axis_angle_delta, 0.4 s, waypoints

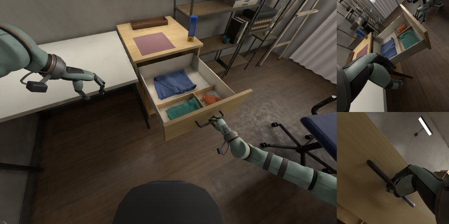R 507 -234 685, 70 32 -64, 58 27 77, 0, tips 12 33 103, 17 38 102, 3 36 102. L 484 266 924, -10 10 -99, -70 70 14, 35, tips 13 -15 104, 18 -63 105, 4 -63 105. Base. Head 0 42. Camera 212 -2 1232, 54 0 -84, 0 -100 0

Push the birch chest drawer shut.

right position: 0.5 0.2 0.3; rotation: -0.83 0.54 0.12 0.3; thumb: 0.3 1.7 -0.7; index: 0.0 -0.4 -0.2; middle: 0.0 0.1 0.0
left position: 0.0 0.1 -0.1; rotation: -0.98 0.22 0.00 0.1; gripper: 3.5; thumb: 0.0 0.0 0.0; index: 0.0 0.0 0.0; middle: 0.0 0.0 0.0
base: 1.5 0.7 0.0
